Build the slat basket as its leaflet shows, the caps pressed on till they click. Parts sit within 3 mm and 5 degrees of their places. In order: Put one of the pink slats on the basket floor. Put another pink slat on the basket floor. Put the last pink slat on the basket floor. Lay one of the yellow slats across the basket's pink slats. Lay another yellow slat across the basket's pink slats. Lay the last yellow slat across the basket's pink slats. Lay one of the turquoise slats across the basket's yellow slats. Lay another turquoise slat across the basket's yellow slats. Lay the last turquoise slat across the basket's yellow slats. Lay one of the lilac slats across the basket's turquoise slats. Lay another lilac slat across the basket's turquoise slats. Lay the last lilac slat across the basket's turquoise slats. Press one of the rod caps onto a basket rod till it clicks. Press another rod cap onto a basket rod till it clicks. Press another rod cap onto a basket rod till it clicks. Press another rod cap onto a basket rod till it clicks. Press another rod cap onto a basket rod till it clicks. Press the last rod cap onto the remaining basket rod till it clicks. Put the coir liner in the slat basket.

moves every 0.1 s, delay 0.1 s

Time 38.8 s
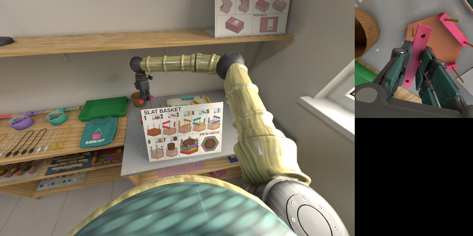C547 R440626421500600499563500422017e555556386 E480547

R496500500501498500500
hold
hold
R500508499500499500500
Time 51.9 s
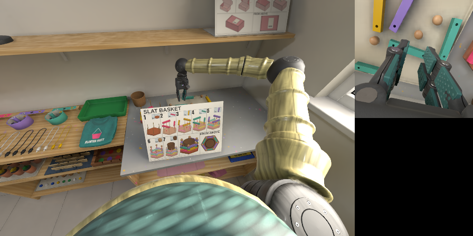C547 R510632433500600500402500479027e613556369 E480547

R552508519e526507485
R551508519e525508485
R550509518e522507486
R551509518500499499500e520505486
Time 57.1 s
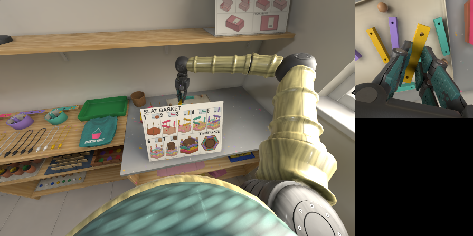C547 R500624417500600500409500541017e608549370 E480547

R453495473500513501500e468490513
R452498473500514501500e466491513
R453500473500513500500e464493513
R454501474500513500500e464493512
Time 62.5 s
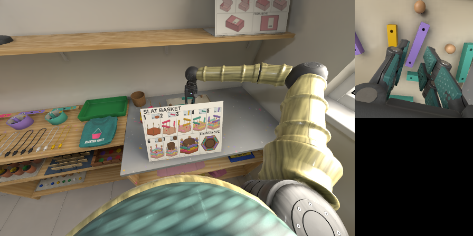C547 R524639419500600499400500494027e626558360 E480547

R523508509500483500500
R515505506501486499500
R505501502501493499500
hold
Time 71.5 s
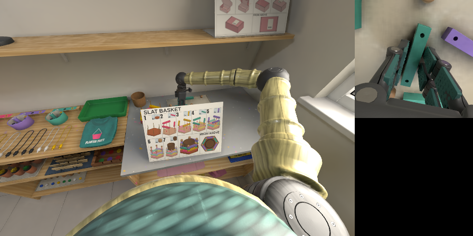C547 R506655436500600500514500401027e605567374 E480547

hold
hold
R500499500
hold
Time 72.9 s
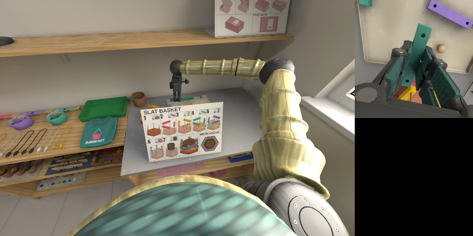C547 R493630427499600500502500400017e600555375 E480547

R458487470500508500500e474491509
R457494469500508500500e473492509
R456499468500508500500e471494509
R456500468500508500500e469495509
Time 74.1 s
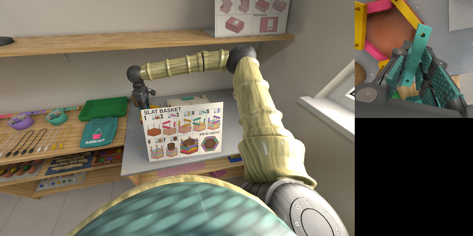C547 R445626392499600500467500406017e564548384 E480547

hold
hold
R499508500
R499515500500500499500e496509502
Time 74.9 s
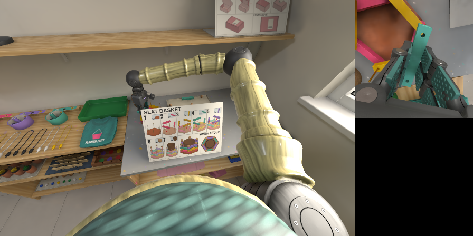C547 R444633391500600500467500406017e562552384 E480547

R499527500
R500522499
R500512499
hold
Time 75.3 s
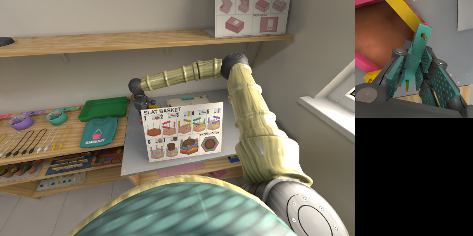C547 R444644391500600500467500406017e561557385 E480547

hold
hold
R500500500500500500510
hold
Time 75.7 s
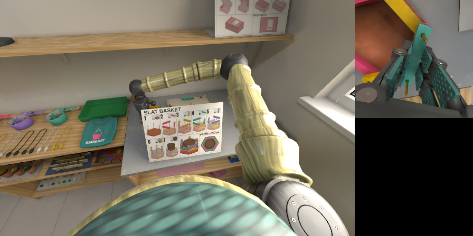C547 R444644391500600500467500406022e561557385 E480547

hold
hold
R500491499
R500475499e503490498
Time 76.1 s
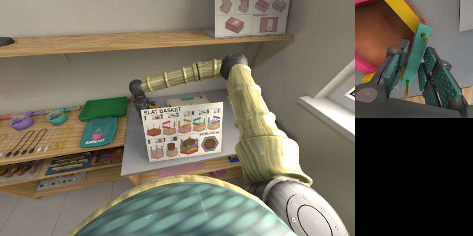C547 R444643391500600500467500406027e561556385 E480547

R504463503500503500500e510484496
R513461509500507500500e516482495
R525470517500512500500e525485494
R534487523499516500500e532494494
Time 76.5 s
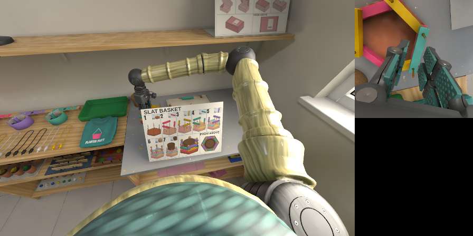C547 R450628395500600500458500409027e568549383 E480547

R540499526499518500500e536500493
R541502527500519500500e534503493
R541501527500519499500e534503492
R541501527500519499500e533502491
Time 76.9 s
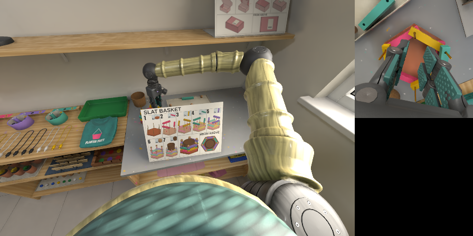C547 R467628407500600499434499425027e583550380 E480547

R540503527500519500500e530503491
R540507526501519500500e528504491
R533516521501518499500e521508494
R519529513500518499500e511512498
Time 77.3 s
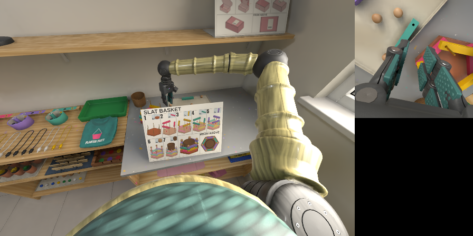C547 R484631418499600500416499446027e595552376 E480547

R508535506500519500500e503513501
R502529502500518500500e499511502
R500516499500514500500e497506502
R499507499501507500500e499504501
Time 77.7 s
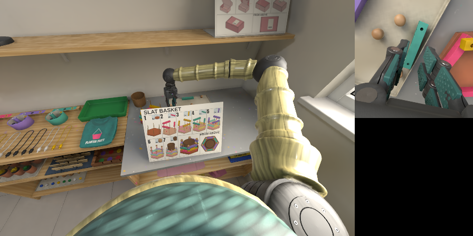C547 R486643419499600499405499469027e596556377 E480547

Re500500500
hold
hold
R500510499
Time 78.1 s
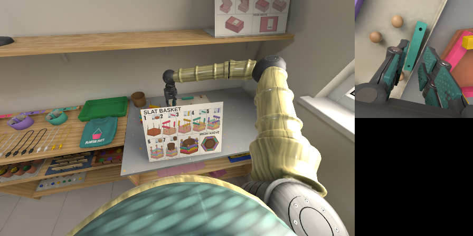C547 R486643420499600500404499471027e596556377 E480547

R500520498
R500522498e496511503
R500517499e498510502
R500511499e499506501
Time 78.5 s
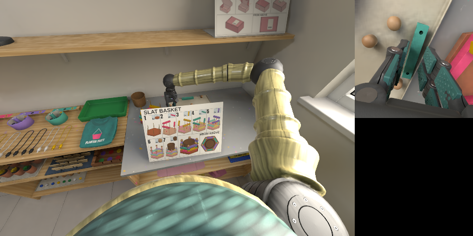C547 R486652419499600500404499470027e595560378 E480547

R500505500500500500500e498503501
hold
hold
R500499500500500500473
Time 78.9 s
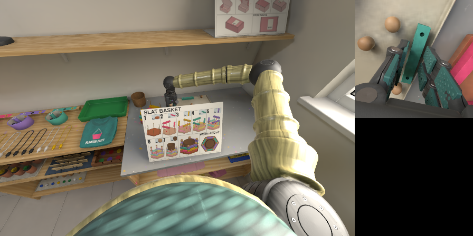C547 R486653419500600500404500470027e595561378 E480547

hold
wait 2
R500500499
hold
hold
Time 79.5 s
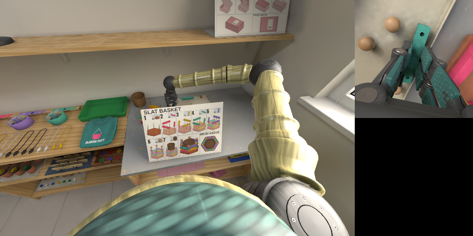C547 R487653419500600500404499470017e595561378 E480547

hold
R499485500
R499469500e504487497
R499455500500502500500e504482496
R498450498500503500500e504479495
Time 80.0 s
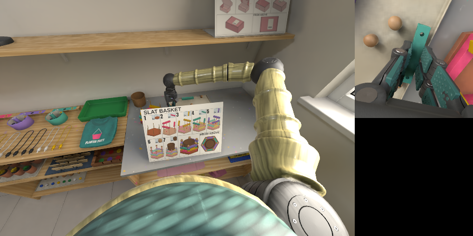C547 R486645419499600500404499471017e596556377 E480547

R492449496500504500500e498478497
R483455492500504499500e490479500
R468471487500504499500e476485506
R460490483500504500500e469492509
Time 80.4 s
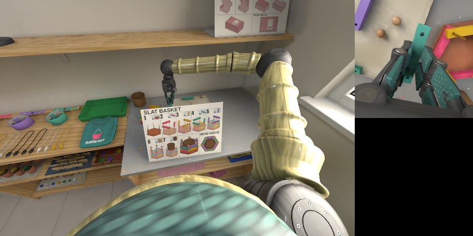C547 R481624417499600501403500476017e592547377 E480547

R463501484499504500500e470497509
R474502488500503500500e479499506
R487501494500502501500e490500503
R496501498
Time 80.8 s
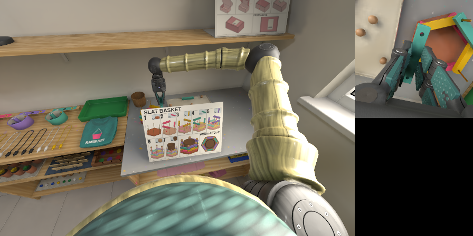C547 R468624411500600500402500481017e583546379 E480547

hold
R499500500
R499500500
R500507500
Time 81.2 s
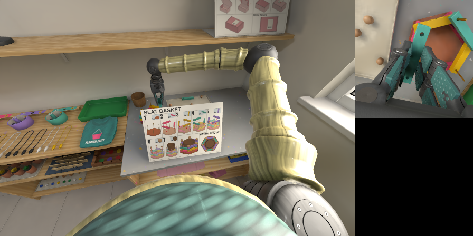C547 R467624411499600500402499482017e583546380 E480547

R500514500
R500515500
R499513500
R499518499e497511503
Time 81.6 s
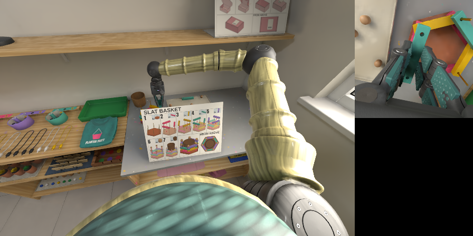C547 R467630411499600500402499482017e582548380 E480547

R500525500e499515503
R500527500e498514503
R500522500e498510502
R499511499
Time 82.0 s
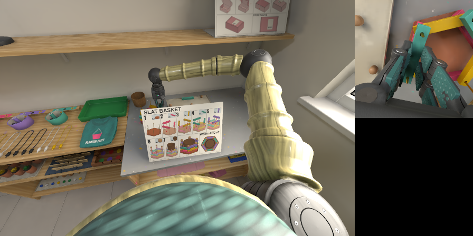C547 R467640411499600500402499482017e581554381 E480547

hold
hold
R500501500
hold
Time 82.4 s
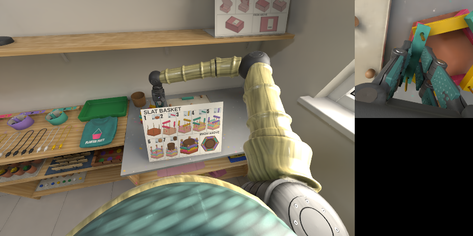C547 R467641411499600500402499482017e581554382 E480547

R500500500
R500500500500500500510
hold
hold
hold
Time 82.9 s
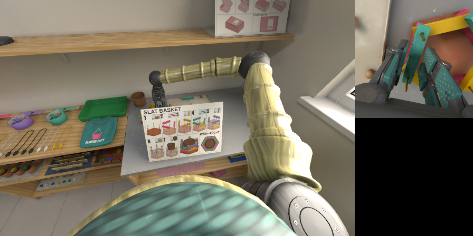C547 R467641411499600500402499482027e581554381 E480547

R500491500
R500475500
R504466504500496500500e507487496
R511468510500490500500e512490495
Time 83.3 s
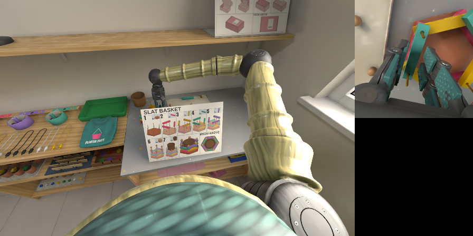C547 R468635411499600500402499481027e582550380 E480547

R518480517500485500500e515496495
R523492523500483500500e515503496
R525501524500481500500e516506496
R525504524500481500500e516507496
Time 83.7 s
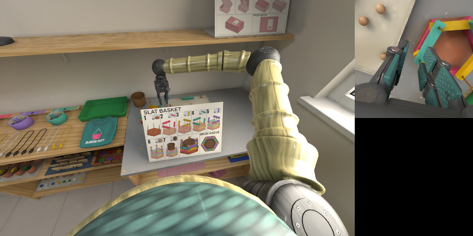C547 R476628419499600500409499460027e589550378 E480547

R525506524500481500500e513508497
R525507524500481499500e513510497
R525509524501481499500
R524509524501481500500
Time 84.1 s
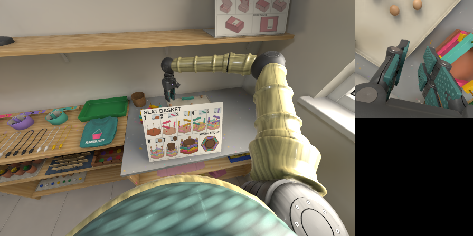C547 R487630430499600499424499435027e594554377 E480547

R525510523500481500500
R525509523500481500500e510508497
R524510523500481500500e508509498
R524509524501482500500e508509498
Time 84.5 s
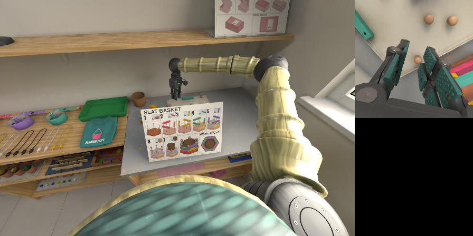C547 R498635440499600499445499416027e598557376 E480547

R525509524501482500500e506509499
R525509523500481500500e505509499
R524509523500481500500e504507499
R524509523501481500500e504506499
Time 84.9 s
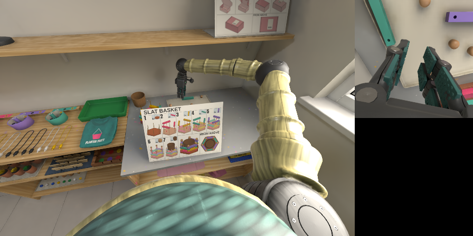C547 R509639451499600499471499404027e601561375 E480547

R523509521501481500500e504508499
R520508519501481500500
R516506516501481500500
R511504511501481500500
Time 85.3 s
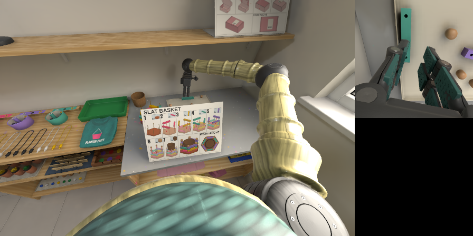C547 R518643460499600499499499400027e602564375 E480547

R507502506500486499500
R503500502500493499500
hold
hold
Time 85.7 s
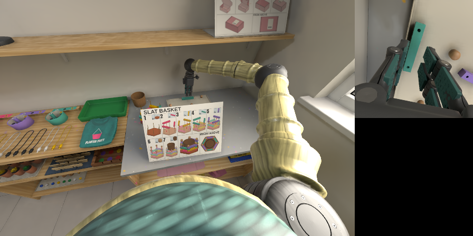C547 R521644462500600499516499401027e601564375 E480547

hold
hold
R499510500e499506501
R499519501e499512501
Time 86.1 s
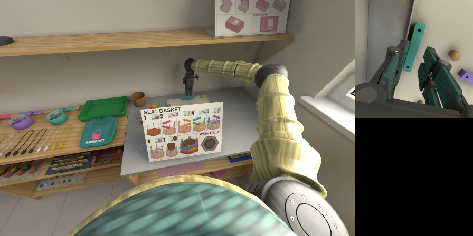C547 R521645463500600500516500401027e601565376 E480547

R499523501
R499518500
R499510499
R499503499501500500500
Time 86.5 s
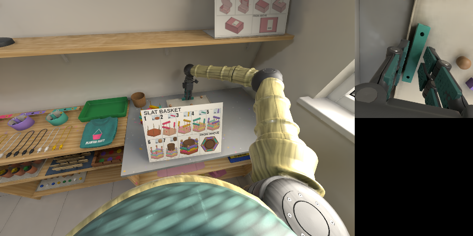C547 R520654463500600500516500401027e600569376 E480547

hold
hold
hold
R500499500500500500473
hold
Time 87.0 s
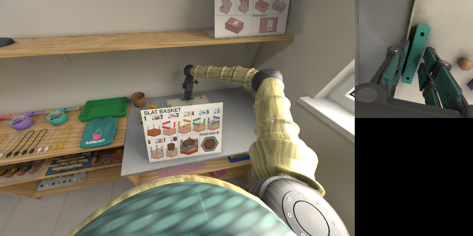C547 R520654463500600500516500401027e600569376 E480547

hold
hold
hold
hold
R498485498
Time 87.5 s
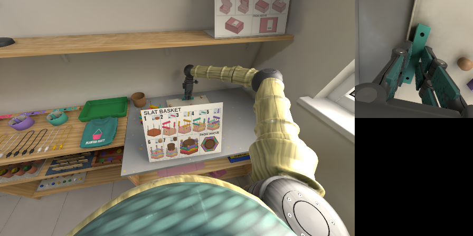C547 R520654463500600500516500401017e600569376 E480547

R495471496500499500500
R487462487500497500500e504486497
R477463478500494500500e502488498
R469469472500492500500
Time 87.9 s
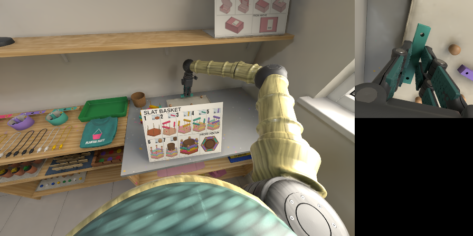C547 R515640458500600501521501402017e602563375 E480547

R462475469499492500500
R459480468499492500500e488489504
R458480470500492500500e486492505
R457481472500492500500e482491506
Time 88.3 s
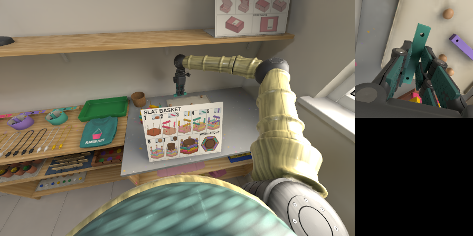C547 R498630444500600501532501405017e598557376 E480547

R457482473499492500500e478490507
R454486474499492500500e474492508
R451489476500492500500e469493509
R450494478500492501500e467495509
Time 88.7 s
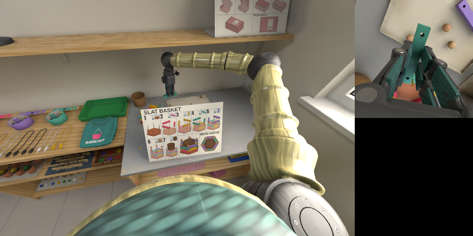C547 R479624433500600500543500410017e586553380 E480547

R449498479500492501500e465497509
R449500481500492500500e461499509
R448501483500491500500e459500508
R449501486500492500500e457501507
